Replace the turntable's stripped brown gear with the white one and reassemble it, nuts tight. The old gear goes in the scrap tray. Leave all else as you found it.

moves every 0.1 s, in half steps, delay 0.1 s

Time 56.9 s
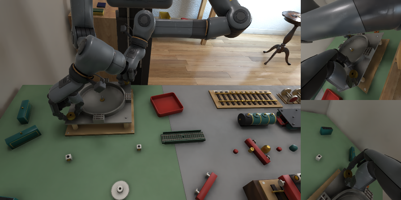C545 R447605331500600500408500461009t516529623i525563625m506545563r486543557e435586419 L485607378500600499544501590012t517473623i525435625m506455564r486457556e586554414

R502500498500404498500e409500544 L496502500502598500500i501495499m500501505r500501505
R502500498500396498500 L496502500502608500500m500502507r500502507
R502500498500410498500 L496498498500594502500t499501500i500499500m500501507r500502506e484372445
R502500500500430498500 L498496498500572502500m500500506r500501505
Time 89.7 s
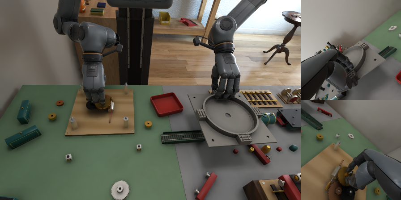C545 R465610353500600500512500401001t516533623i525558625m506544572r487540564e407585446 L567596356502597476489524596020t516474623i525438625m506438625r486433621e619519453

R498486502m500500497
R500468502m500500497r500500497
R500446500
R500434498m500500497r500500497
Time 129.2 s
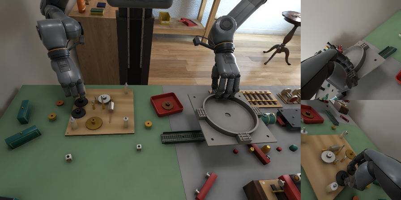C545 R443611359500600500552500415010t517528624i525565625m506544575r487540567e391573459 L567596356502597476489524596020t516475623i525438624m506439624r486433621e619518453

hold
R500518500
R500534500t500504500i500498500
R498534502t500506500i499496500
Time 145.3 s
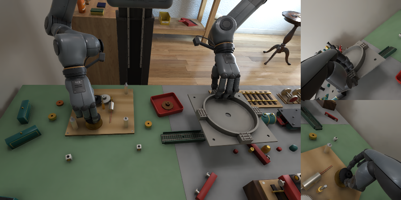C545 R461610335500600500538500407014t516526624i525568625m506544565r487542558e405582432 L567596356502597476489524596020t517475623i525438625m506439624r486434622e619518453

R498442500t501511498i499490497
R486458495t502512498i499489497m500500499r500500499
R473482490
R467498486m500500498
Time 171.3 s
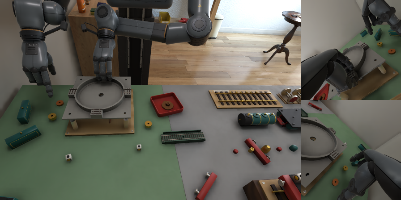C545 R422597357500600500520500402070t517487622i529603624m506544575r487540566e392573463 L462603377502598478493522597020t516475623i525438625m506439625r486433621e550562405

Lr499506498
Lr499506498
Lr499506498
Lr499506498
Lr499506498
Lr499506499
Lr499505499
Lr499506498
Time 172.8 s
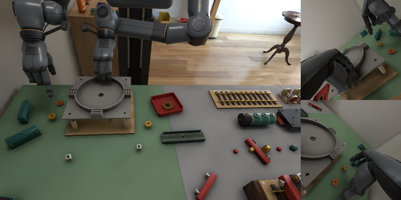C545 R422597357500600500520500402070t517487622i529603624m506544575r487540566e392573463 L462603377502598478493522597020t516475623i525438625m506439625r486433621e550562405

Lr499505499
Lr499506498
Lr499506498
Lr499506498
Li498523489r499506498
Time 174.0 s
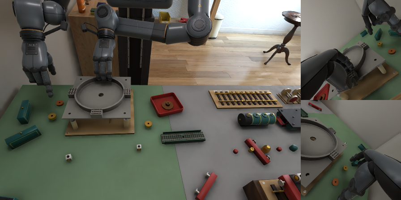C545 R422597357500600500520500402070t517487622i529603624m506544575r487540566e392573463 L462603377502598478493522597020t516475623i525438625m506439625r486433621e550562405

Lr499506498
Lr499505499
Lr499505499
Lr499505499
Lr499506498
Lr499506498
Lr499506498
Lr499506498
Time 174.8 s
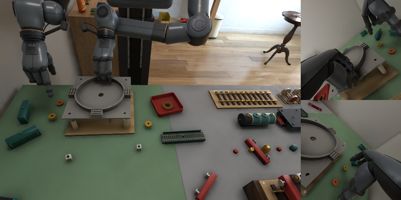C545 R422597357500600500520500402070t517487622i529603624m506544575r487540566e392573463 L462603377502598478493522597020t516475623i525438625m506439624r486433621e550562405

Lr499506498
Lr499505499
Lr499505499
Lr499505499
Lr499506498
Lr499506498
Lr499506498
Lr499506498
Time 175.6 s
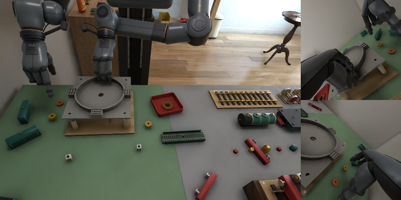C545 R422597357500600500520500402070t517487622i529603624m506544575r487540566e392573463 L462603377502598478493522597020t516475623i525438625m506439624r486433621e550562405

Lr499506498
Lr499505499
Lr499505499
Lr499505499
Lr499506498
Lr499506498
Lr499506498
Lr499506498
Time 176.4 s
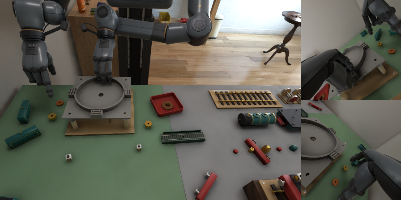C545 R422597357500600500520500402070t517487622i529603624m506544575r487540566e392573463 L462603377502598478493522597020t516475623i525438625m506439624r486433621e550562405

Lr499506498
Lr499505498
Lr499505499
Lr499505499
Lr499505499
Lr499506498
Lr499506498
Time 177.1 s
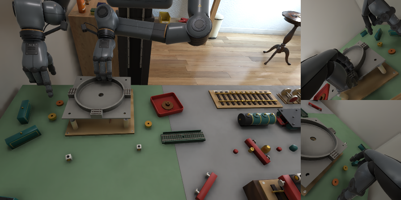C545 R422597357500600500520500402070t517487622i529603624m506544575r487540566e392573463 L462603377502598478493522597020t516475623i525438625m506439624r486433621e550562405

Lr499506498
Lr499505499
Lr499505499
Lm500513493r499505499
Lr499506498
Lr499506498
Lr499506498
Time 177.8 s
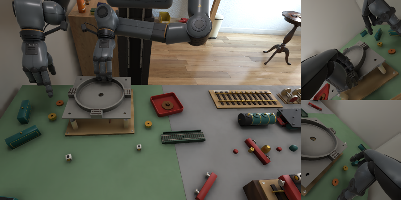C545 R422597357500600500520500402070t517487622i529603624m506544575r487540566e392573463 L462603377502598478493522597020t516475623i525438624m506439624r486433621e550562405

Lr499505499
Lr499505499
Lr499505499
Lm500513494r499506498
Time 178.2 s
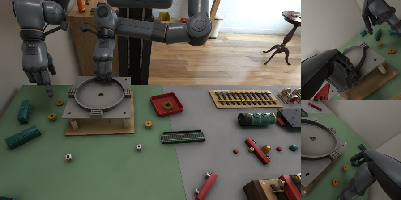C545 R422597357500600500520500402070t517487622i529603624m506544575r487540566e392573463 L462603377502598478493522597020t516475623i525438624m506439624r486433621e550562405

Lr499506498
Lr499506498
Lr499505499
Lr499505499
Lr499505498
Li498523490r499506498
Lr499506498
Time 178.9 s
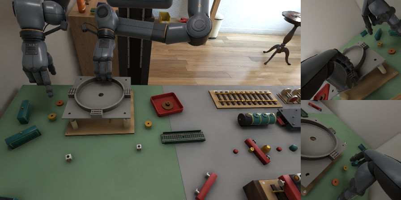C545 R422597357500600500520500402070t517487622i529603624m506544575r487540566e392573463 L462603377502598478493522597020t516475623i525438624m506439624r486433621e550562405

Lr499505499
Lr499505499
Lr499505499
Lr499506498
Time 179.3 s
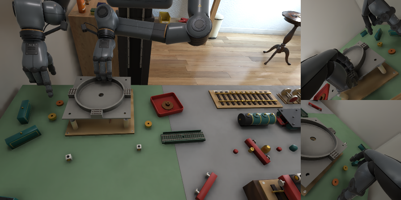C545 R422597357500600500520500402070t517487622i529603624m506544575r487540566e392573463 L462603377502598478493522597020t516475623i525438625m506439624r486433621e550562405

Lr499506498
Rt500510502i500498501 L500498500r499506498
Rt499515502i499492501 L500502498500496500500r499505499
Rt500517498i499489501 L500506498r499505499
Rt500513493i499489499 L500508498r499505499
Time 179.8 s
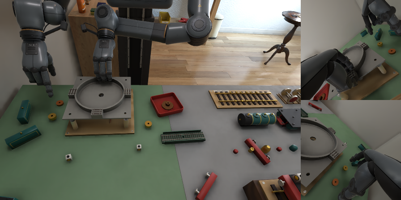C545 R422597357500600500520500402061t517495623i528600625m506544575r487540566e392573463 L462603377502598479492521597020t516475623i525438625m506439624r486433621e549562405

Rt500512487i499491495 L500508500498498500500r499506498
Rt500511487i499490489 L500508502r499506498
Rt500511491i499489485 L500510502r499506498
Rt500509496i499490489 L500510500r499506498
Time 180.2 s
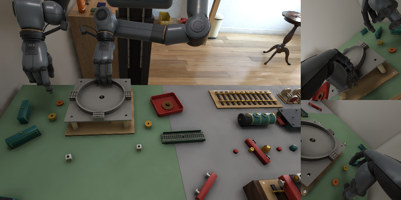C545 R422597357500600500520500402035t517513612i527585621m506544575r487540566e392573463 L461605376502598479490521597020t516475623i525438625m506439624r486433621e549563406

Rt500502498i499491494 L500510500r499506498
Rt500503499i500497498 L500508502r499505499
Ri500496500 L500510502r499505499
Rt500502500i500498499 L500510500r499506498
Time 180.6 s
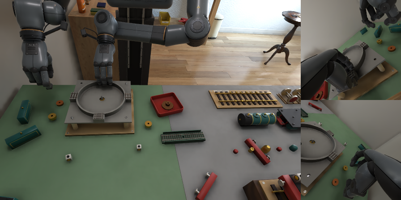C545 R422597357500600500520500402022t517520607i526573609m506544575r487540566e392573463 L462608376502598479490521597020t516475623i525438625m506439624r486433621e549564407

Ri500498500 Lr499506498
Ri500498499 Lr499506498
Rt500498500i500500501 Lr499505499
Rt500499500 Lr499505499
Ri500501500 L500498500r499505499
Rt500501500 Lr499506498
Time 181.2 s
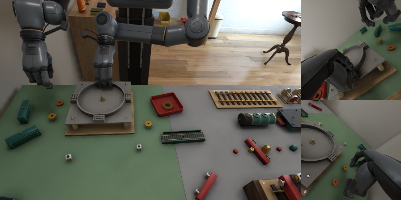C545 R422597357500600500520500402020t517521607i526571609m506544575r487540566e392573463 L461609376502598479490521597020t516475623i525438625m506439624r486433621e549564407

Lr499506498
Lr499506498
Lr499505499
Lr499505499
Lr499505499
Lr499506498
L500500500500500500500t504467488i499520492m500511495r499505499
Lt501485497i500509497m500505498r500502500
L500502500t500501500i500499500m500499500r500499500
Lt500501500i500499500r500499500
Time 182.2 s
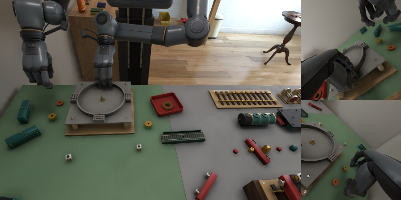C545 R422597357500600500520500402020t517522607i526571609m506544575r487540566e392573463 L461609376502598479490521597021t516476624i525438625m506438625r486433622e549564407

Lt500501500i500498500m500498500r500498500
Lt500501500i500498500m500498500r500497500
Lt500503500i500495500m500495500r500495500
Lt501505500i501492500m500492500r499494499
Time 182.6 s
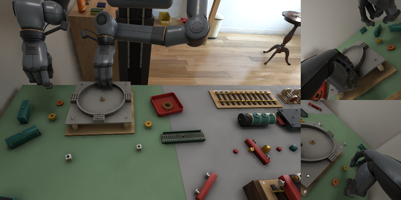C545 R422597357500600500520500402020t517522607i526571609m506544575r487540566e392573463 L461609376502598479491521597026t516478624i525435625m506436625r485430622e549564407

Lt501504500r500498499
Lt501500500
Lt500497500i500499500
hold
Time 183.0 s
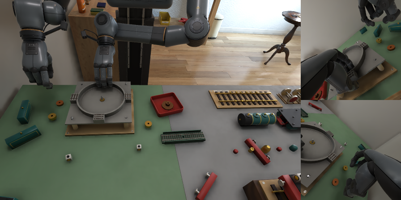C545 R422597357500600500520500402020t517522607i526571609m506544575r487540566e392573463 L461609376502598479490521597036t517481624i526428625m506428625r485427621e549564407

hold
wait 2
R500504502 L500498500
R500510502 L500496500
R500542500 L500486502
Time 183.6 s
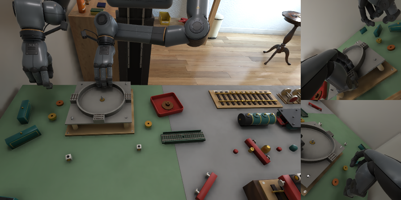C545 R422598357500600500520500402020t517522607i526571609m506544575r487540566e392573463 L461609376502598479490521597034t517479624i526428625m506428625r485427621e549564407

R500576500 L500476502
R498582502 L500464500
R498566502 L502452498t500501500i500499500m500498500r500499500
R500548500 L512456493502500500500t500507500i501493500m500493500r499494500
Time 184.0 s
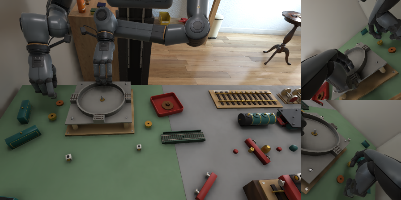C545 R422610357500600500520500402020t517522607i526571609m506544575r487540566e395575466 L461604376502598479491521597034t517479624i526428625m506428625r485427621e549564406

R500534500 L525470484t500510500i501490500m500490500r499491500e525486490
R500518500 L546480473504500500500i501492500e545484491
R502506500 L563486461504500500500e564484498
L581490450504500502500e579482505
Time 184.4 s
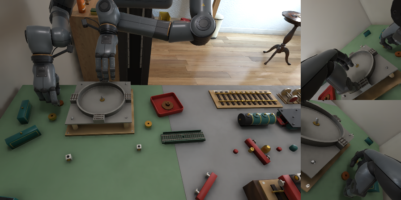C545 R422618357500600500520500402020t517522607i526571609m506544575r487540566e396576468 L467597373502598481491519598051t517487624i527419625m506419625r484419621e554561405

L592492443504500502500e589476510
L600494439506498500500e591472516
L604496437508498499500e588470522
L606496434510500501500e584466526
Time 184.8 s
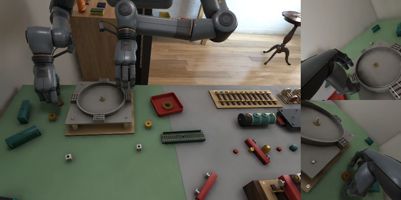C545 R422618357500600500520500402020t517522607i526571609m506544575r487540566e396576468 L486595361502599485490516598054t517488624i527418625m506418625r484418621e573556407

L606498434510500501500e576466529
L606500434510498501500e566466529
L606502434510498501500e556466528
L604502437508500499500e548468527
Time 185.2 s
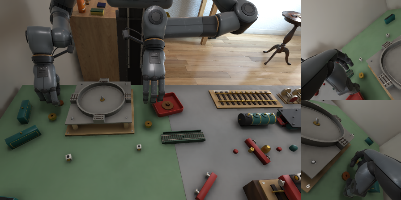C545 R422618357500600500520500402020t517522607i526571609m506544575r487540566e396576468 L509595347501600492489508599054t517488624i527418625m506418625r484418621e589549413

L600504439506500500500e540470523
L588506446e529476518
L577508453502498500500e521480513
L560514464504498500500
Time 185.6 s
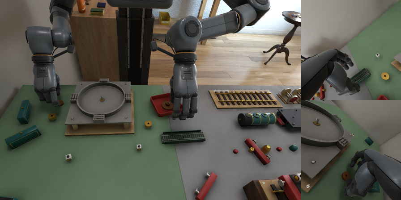C545 R422618357500600500520500402020t517522607i526571609m506544575r487540566e396576468 L530596334501600497489503599054t517488624i527418625m506418625r484418621e598542418

L540520475504500500500
L521540486502500500500
L508564495
L502568500
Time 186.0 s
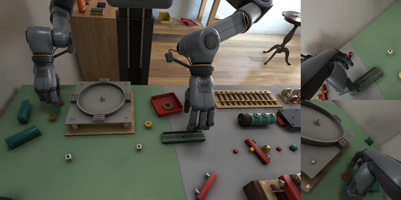C545 R422618357500600500520500402020t517522607i526571609m506544575r487540566e396576468 L539601328501600500489500599054t517488624i527418625m506418625r484418621e599542419

L500556500
L500540502
L498528502
L498516500
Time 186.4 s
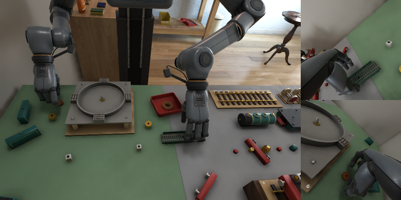C545 R422618357500600500520500402020t517522607i526571609m506544575r487540566e396576468 L540613328501600500489500599054t517488624i527418625m506418625r484418621e597548420

hold
hold
hold
hold
R498518500 L502514496500496502500
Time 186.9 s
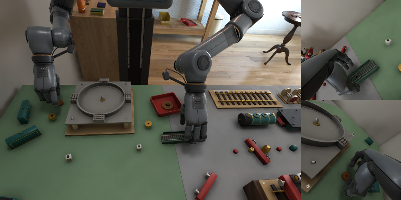C545 R422618357500600500520500402020t517522607i526571609m506544575r487540566e396576468 L539615328501600500489500599054t517488624i527418625m506418625r484418621e596549420

R496536498t500502500i500498500 L501530492500494502500t500496500i500503500m500503500r500503500
R498536498t500505500i500495500 L500532494t500494500i500505500m500505500r500505500e487510493
R500524498 L500522498500498500500t500494500m500505500
R500512500i500495500 L500512500t500495500i500505500m500505500r500505500
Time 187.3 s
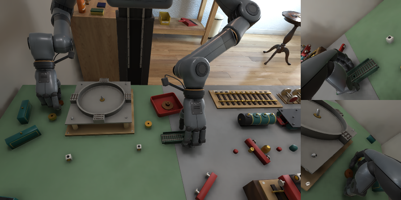C545 R422625357500600500520500402015t517524607i526568609m506544575r487540566e397576468 L540621327500600500486500599047t517485624i526421625m506421625r485422621e594551419

Ri500495500 Lt500496500i499505500m500505500r500505500
Rt500501500 Lt500496500i499506500m500505500
Rt500502500 Lt500496500i499506500m500505500r500505500
Rt500500499 Lt500500499i500501500m500501500r500505500
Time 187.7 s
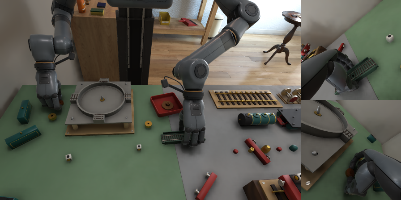C545 R422625357500600500520500402011t517526608i525564609m506544575r487540566e398577468 L539622327500600500485500599038t517481624i526427625m506427625r485427621e594551419

Rt501503498i500496498m500500498r500500498 Lt500495499i500503499m500501499r501506500
Rt501506498i500494497m500500497r500500497 Lt501489498i500505499m500502499r500501500
R500498500 L500496500t501485498i499507499m500503499r500501500
R500484500t500507498i499492497m500500497r500500497 L500484500
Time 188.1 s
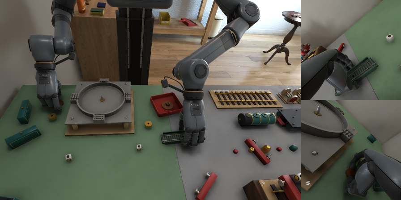C545 R422625357500600500520500402010t517528607i525563608m506544572r487540564e398577468 L539622327500600500485500599036t517481623i526428625m506428624r485429621e594551419

R500466500t501507498m500500497r500500497 L500466500t501486497i499508498m500504499
R500444500m500500497 L500446502
R502428500m500500497r500500497 L500428502
R502412500 L500414500t500486498e518460493
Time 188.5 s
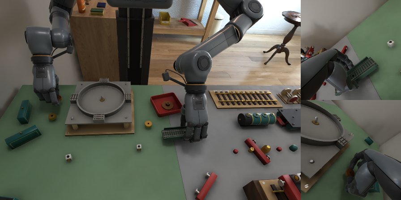C545 R422617357500600500520500402009t517528607i525563609m506544569r487540561e396576467 L540613327500600500485500599035t517480623i526428625m506428624r485428621e596549419

R504408498m500500497r500501497 L500412500e515458491
R514430497 L500442500e510472495
R528458498m500500497r500501498
R548478497
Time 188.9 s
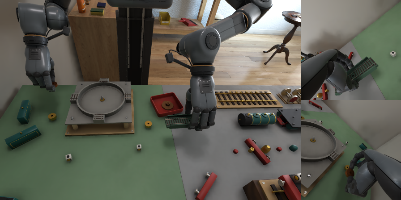C545 R424600357500600500520500402009t517528607i525563609m506544566r487541558e393574464 L540599327500600500485500599035t517480624i526428625m506428624r485428621e599541418

R566488493 L500500500
R582494492m500501499r500501499
R592496492
R596500491
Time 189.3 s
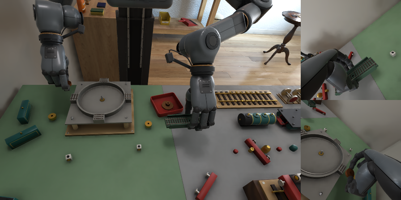C545 R439598355500600500520500402009t517528607i525563609m506545564r487542557e395577457 L540599327500600500485500599035t517480624i526428625m506428624r485428621e599541418

R596504491
R588508494
R574510495
R554518496
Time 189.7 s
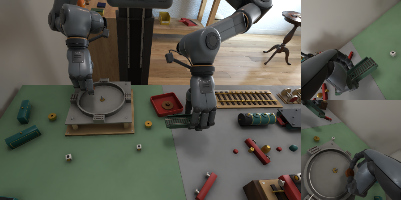C545 R459599353500600500520500402010t517528607i525563609m506545564r486542556e402583446 L540599327500600500485500599035t517480624i526428625m506428624r485428621e599541418

R536524497
R518522499
R504518500
hold
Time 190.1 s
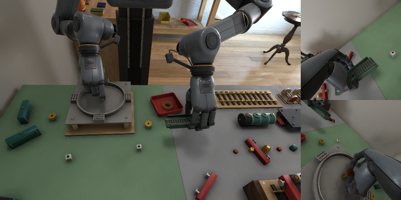C545 R465603353500600500520500402010t517528607i525563609m506545564r486542556e407585443 L540599327500600500485500599035t517480624i526428625m506428624r485428621e599541418

R498504502
hold
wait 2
R500502500
R500506500
